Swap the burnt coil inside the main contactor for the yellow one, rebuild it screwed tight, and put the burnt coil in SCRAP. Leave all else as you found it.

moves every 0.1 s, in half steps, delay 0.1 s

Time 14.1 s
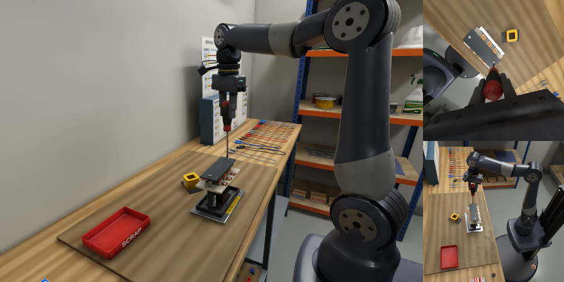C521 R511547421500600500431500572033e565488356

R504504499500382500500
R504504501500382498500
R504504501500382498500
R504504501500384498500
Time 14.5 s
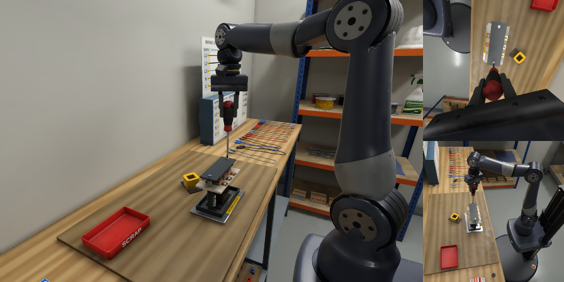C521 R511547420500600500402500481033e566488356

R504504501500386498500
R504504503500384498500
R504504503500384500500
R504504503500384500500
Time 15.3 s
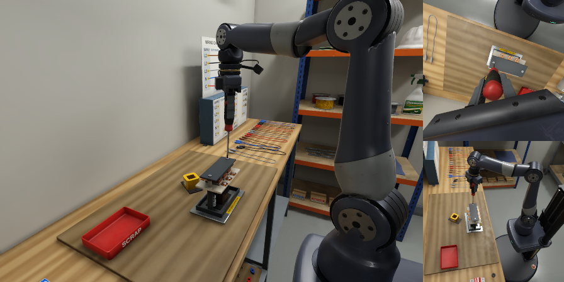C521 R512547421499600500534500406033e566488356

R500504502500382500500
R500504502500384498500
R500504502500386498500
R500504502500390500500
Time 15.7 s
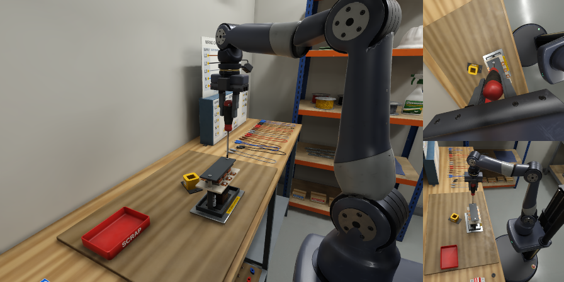C521 R511547422499600500594500466033e565488356

R500504500500430500500
hold
R502506500500496500500
hold
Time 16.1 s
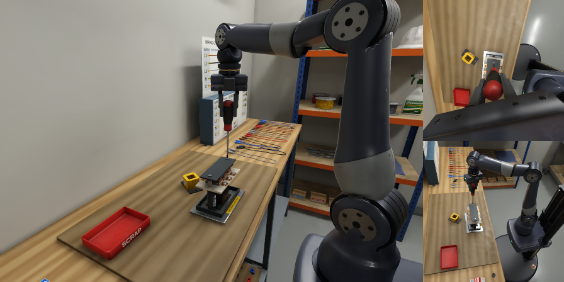C521 R511547422499600500600501495033e565488356

hold
R502496500
R502486500500508500500
R502486500500548500500
R502494500500590500500
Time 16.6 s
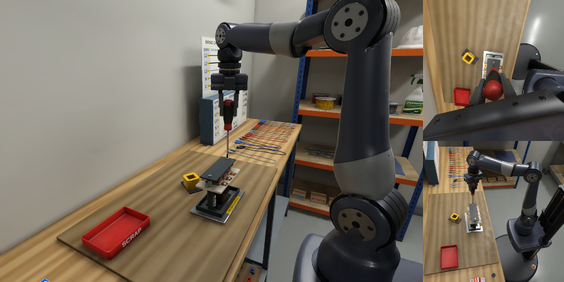C521 R511545422499600500599501488033e565488356

R504498499500610500500
R505498497500614500500
R503498496500616500500
R500498498500616500500
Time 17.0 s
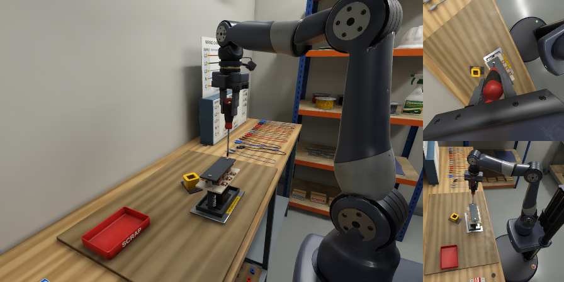C521 R512545422499600500568501427033e566488356

R500498498500616500500
R502500498500616500500
R503500496500616500500
R501498496500616500500
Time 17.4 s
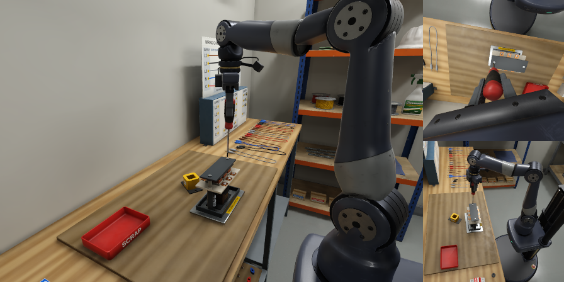C521 R512545421500600501476501403033e566487355

R498498498498616500500
R498500500500614502500
R498500500500616500500
R500498498500616500500
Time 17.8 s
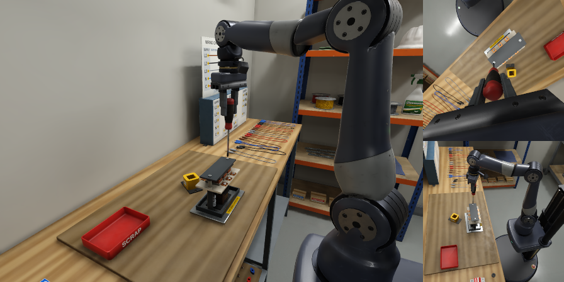C521 R512545421500600500411500455033e566488356

R498498500500616500500
R498498500500616500500
R498500500500618500500
R500500500500616500500
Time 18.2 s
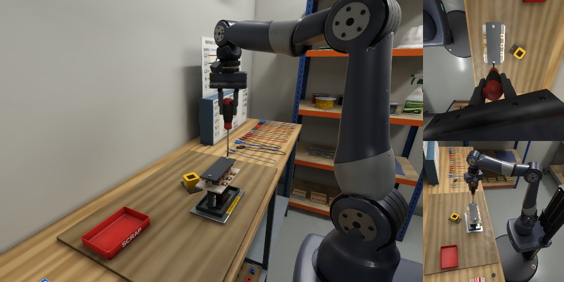C521 R511545421501600500409501541033e565488356

R500500500500614500500
R500498502500614500500
R500498502502614500500
R502500502502608500500
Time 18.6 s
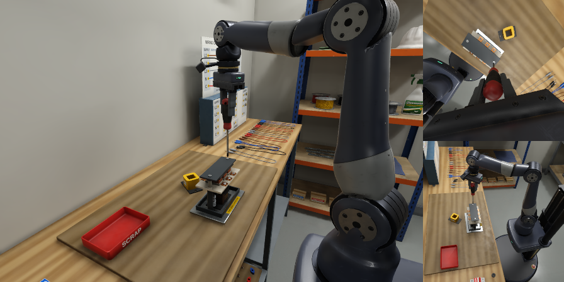C521 R511545421500600499472501596033e565488356

R502510500500566500500
R500516500500516500500
R500512500500456500500
R500504498500408500500
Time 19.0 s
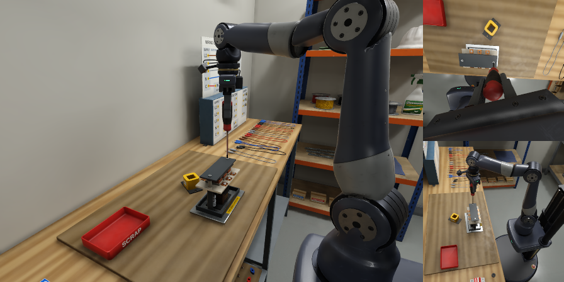C521 R511547421500600500506500600033e565488356

R502504498500388500500
R502504498500384500500
R502504498500384500500
R502504498500382500500
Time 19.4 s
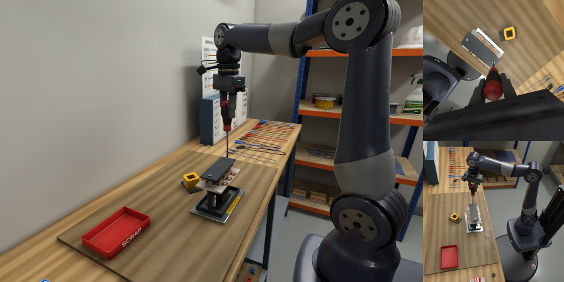C521 R511547421500600500439500579033e565488356

R504504499500382500500
R504504499500384500500
R504504501500382498500
R504504501500382498500
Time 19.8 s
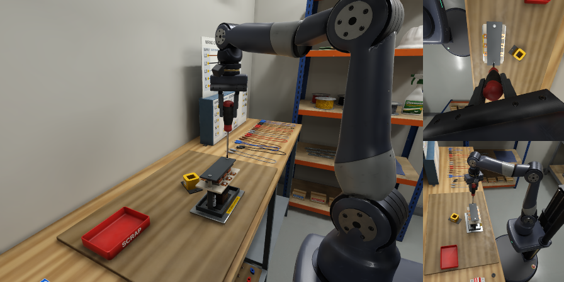C521 R511547420499600501400500493033e566487355

R504504501498384498500
R504504503500382498500
R504504503500384498500
R504504503500384498500
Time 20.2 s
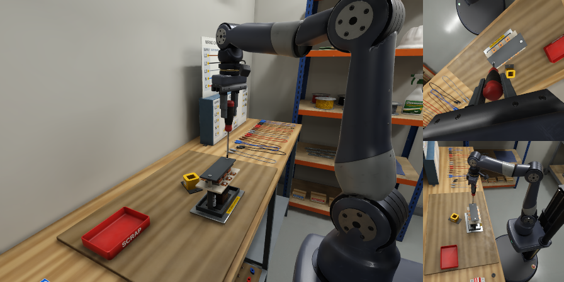C521 R512547421499600501442500419033e566487355

R502504502500384498500
R502504502500384498500
R501504504500384498500
R501504504500382498500
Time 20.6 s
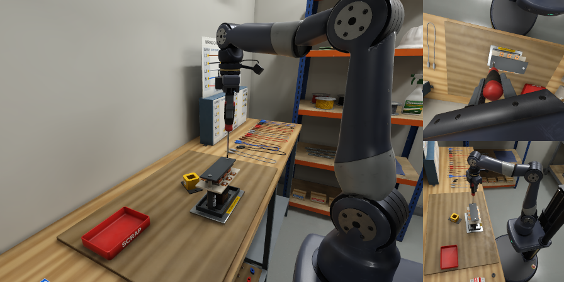C521 R512547421499600500525500403033e566488356

R502504502502384498500
R502504502502384500500
R500504502502382500500
R500504502502390498500
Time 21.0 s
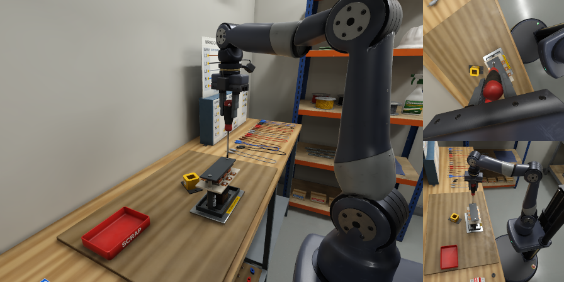C521 R512547421499600500590501456033e565488356

R500504502502432498500
R502504502500474500500
hold
hold
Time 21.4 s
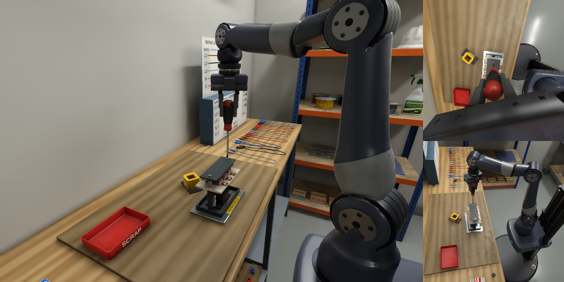C521 R511547422499600499600501496033e565488356

R500494502
R502486500502508500500
R502486500502548500500
R504494499500590500500
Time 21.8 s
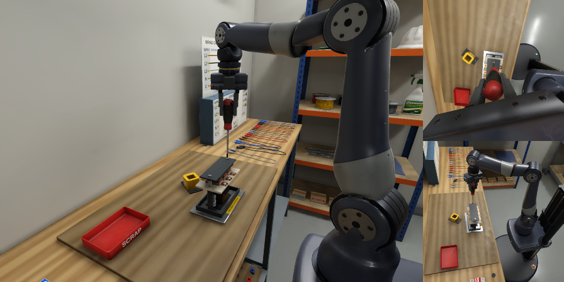C521 R512545422499600500599501489033e565488356

R502498498500610500500
R502498498500616500500
R502498498500618500500
R502500498500614500500
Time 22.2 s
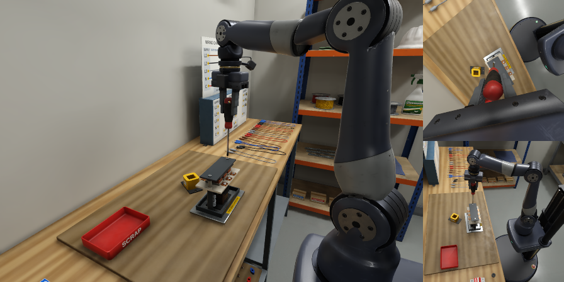C521 R512545421500600501559501419033e566488356

R503500496500614500500
R503498496500616500500
R500498498500614502500
R498500498500614502500
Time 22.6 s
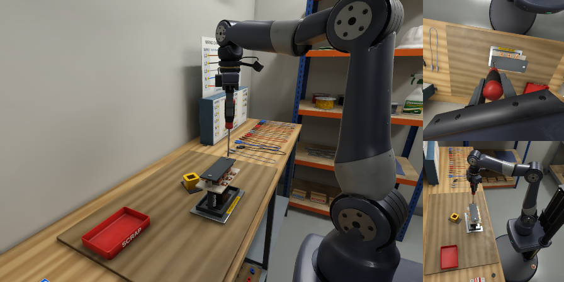C521 R512545421500600501476501403033e566487355

R500500498500616500500
R500498498500616500500
R498498498500614500500
R498500498500614500500
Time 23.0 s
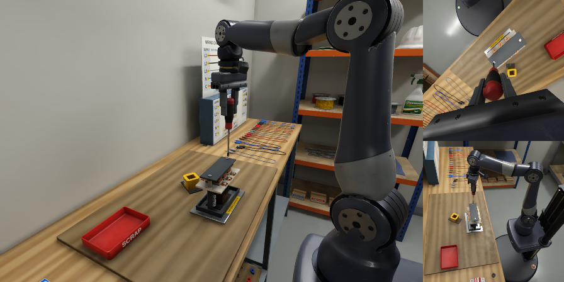C521 R512545421500600501415501447033e566487355

R498500500500616502500
R498498500500614502500
R500498502500614500500
R500500502500614500500
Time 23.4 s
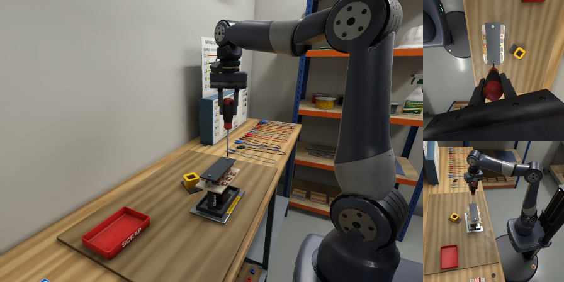C521 R511545421500600500408500540033e565488356

R500500502500616500500
R500498500500616500500
R500498500500614500500
R500500502500606500500
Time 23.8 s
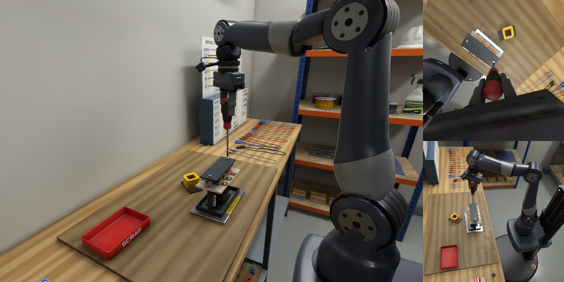C521 R511545421500600500472500596033e565488356

R502510502500566500500
R502516500500514500500
R500512498500456500500
R500504498500408500500
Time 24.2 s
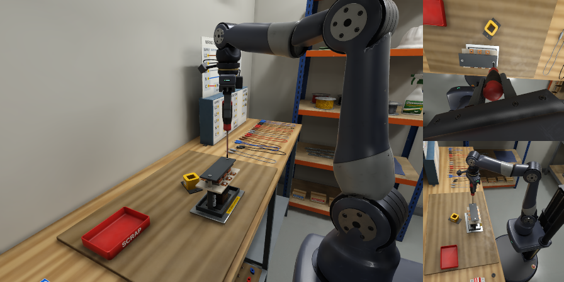C521 R511547421500600500505500600033e565488357

R500504498500388500500
R502504498500384500500
R502504498500384500500
R502504498500382500500
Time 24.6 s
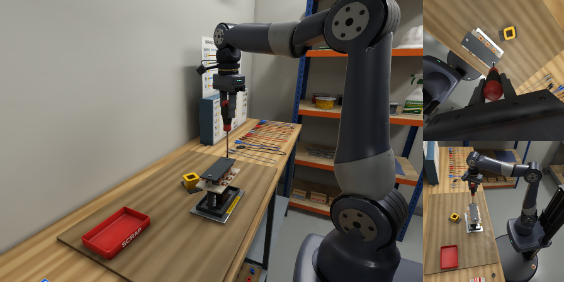C521 R511546421500600500431500572033e565488356

R504504499500382500500
R504504499498382500500
R504504499498384498500
R504504501500384498500
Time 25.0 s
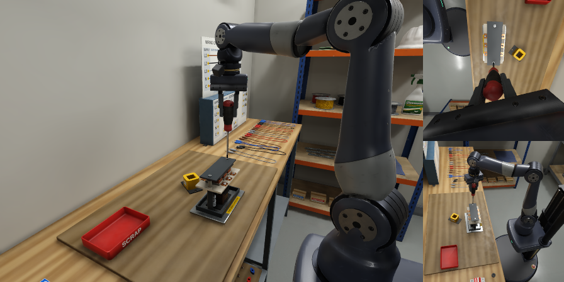C521 R511546421500600501400500493033e566487355

R504504501500382498500
R504504501500384498500
R504504503500384498500
R504504503500382498500
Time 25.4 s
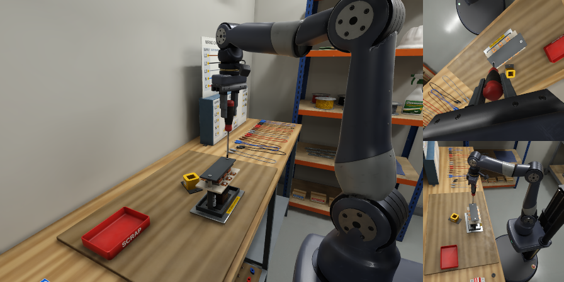C521 R512546421499600501433500426033e566487355

R502504502500382498500
R502504502500384498500
R501504504500384498500
R501504504500382498500
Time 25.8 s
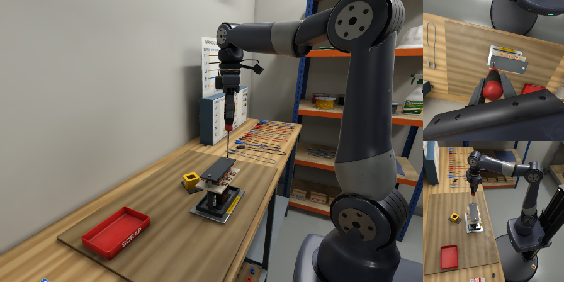C521 R512546421499600500513500401033e566487355

R501504504502382498500
R502504502502382498500
R500504502502382498500
R500504502502392498500
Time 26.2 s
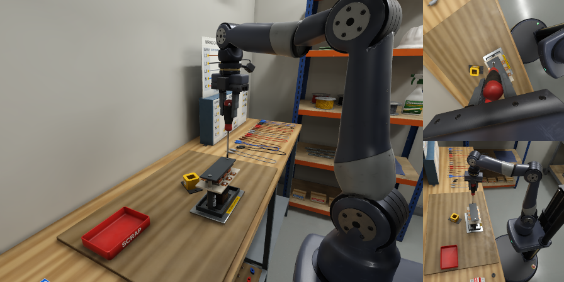C521 R512546421499600500590501457033e565488356

R500504502500432500500
hold
hold
R502504500502498500500
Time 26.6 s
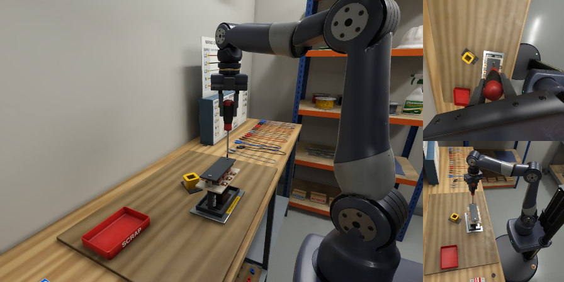C521 R511546422499600499600501496033e565488357

hold
hold
R502494502
R502486502500508500500
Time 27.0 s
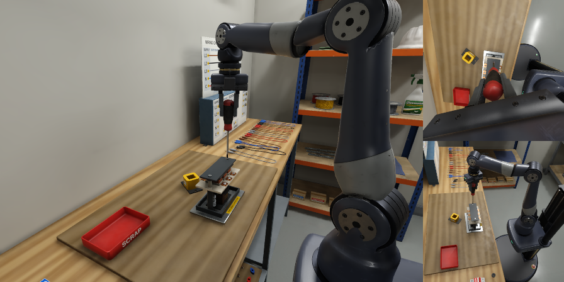C521 R511546421499600500600501496033e565488356

R502486502500548500500
R502494500500590500500
R504500499500610498500
R505500497500614500500
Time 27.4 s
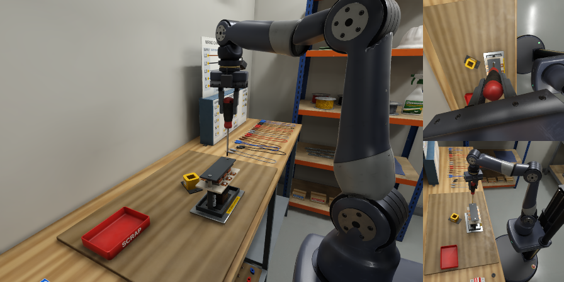C521 R512544422499600500588501452033e565488356

R503498496500616500500
R502498498500614500500
R500498498500616500500
R501498496500616500500
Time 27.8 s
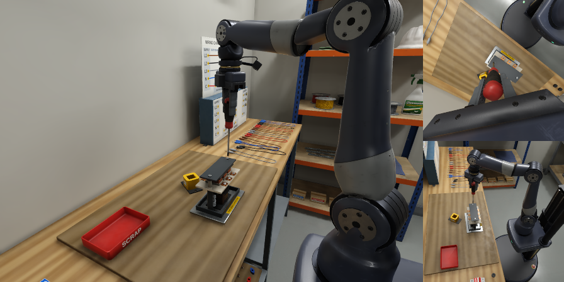C521 R512545421500600500520500402033e566488356

R501498496500616500500
R500500498500614500500
R500500498500616500500
R498500498500616500500
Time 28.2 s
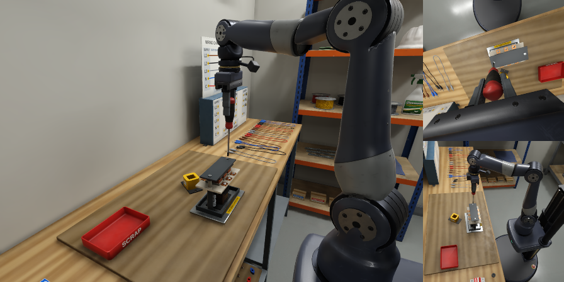C521 R512545421500600500438501422033e566487356

R498498498500616500500
R498498500500616502500
R500498500500616502500
R500500500500616500500
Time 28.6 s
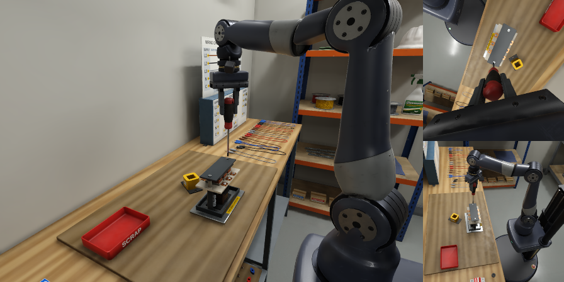C521 R511544421500600500400500497033e566488356

R498500500500616500500
R498500500500616500500
R500498502500614500500
R500498502500614500500
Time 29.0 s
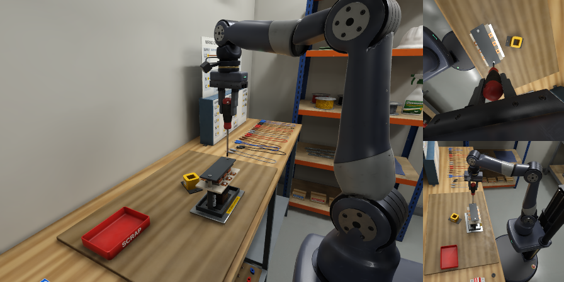C521 R511545421500600500434500575033e565488356

R500498502500616500500
R500500502500606500500
R502510500500568500500
R502518500500518500500
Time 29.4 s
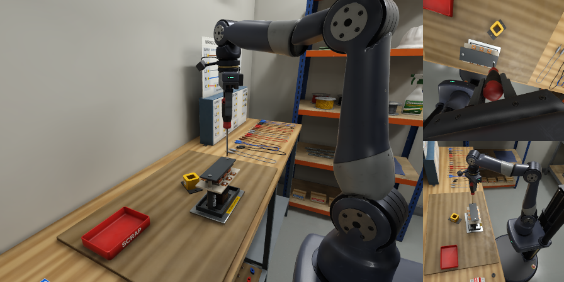C521 R511545421500600499508501600033e565488357

R502512498500456500500
R500504498500408500500
R500504498500386500500
R502504498500382500500
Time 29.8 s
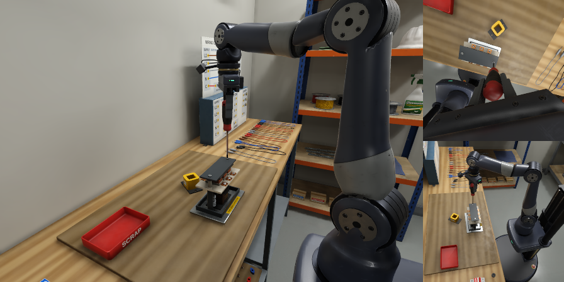C521 R511546421500600500468500595033e565488356

R502504498500382500500
R502504498500384500500
R502504498500384500500
R504504499500382500500
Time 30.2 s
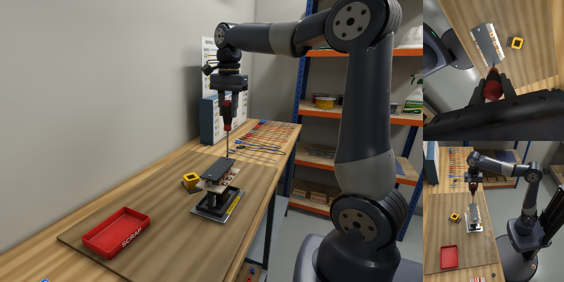C521 R511546421500600500411500546033e565488356

R504504501500380498500
R504504501500380498500
R504504501500384498500
R504504501500384498500
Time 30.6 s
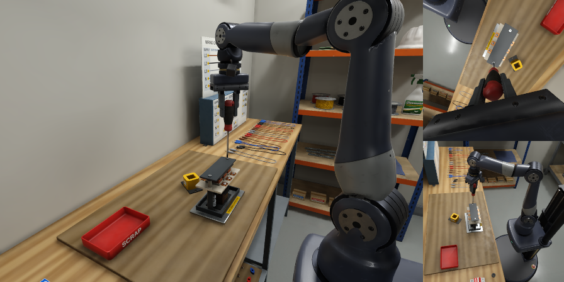C521 R512546421500600501413500451033e566487355

R504504503500384498500
R504504503500380498500
R502504502500384498500
R501504504500382498500
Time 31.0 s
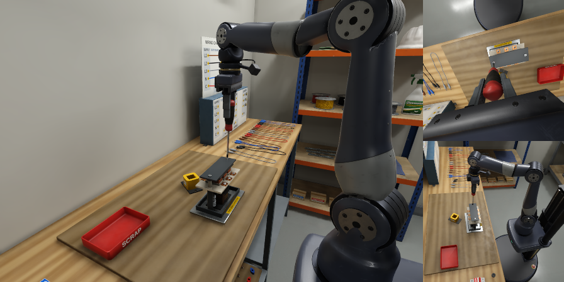C521 R512546421499600501481500402033e566487355

R501504504500384498500
R502504502500384498500
R502504502502384498500
R500504502502382498500
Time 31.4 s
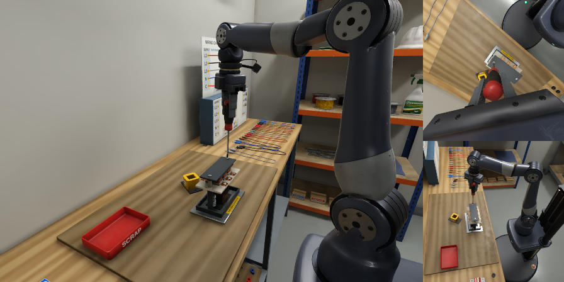C521 R512546421499600500554500416033e566488356

R500504502500384498500
R500504502500390498500
R502504502500432500500
hold
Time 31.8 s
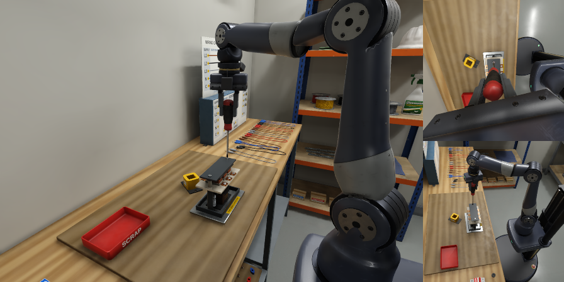C521 R511546422500600500599500485033e565488356

hold
hold
R502494500
R502486500502506498500
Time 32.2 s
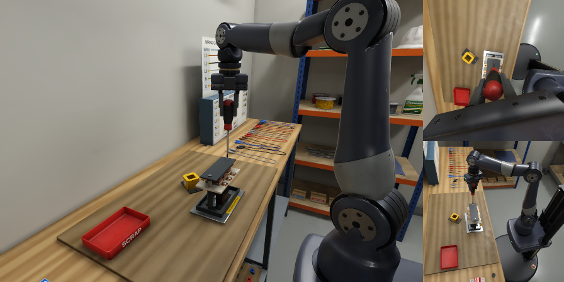C521 R511546422499600499600501496033e565488356

R502486500502546500500
R502494500500592500500
R504498499500610500500
R502498498500614500500
